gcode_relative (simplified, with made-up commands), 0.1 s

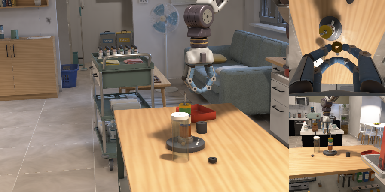R 751 356 220, 0 0 -100, -100 -8 0, 22, tips 19 -18 146, 18 20 147, -18 6 141, -18 -5 141. Camera 1114 1885 572, -11 -97 -23, -99 12 -3

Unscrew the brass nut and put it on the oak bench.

G91 G1 X-12.3 Y9.9 Z-15.0 A0.0 B0.0 C-5.2 S6.8
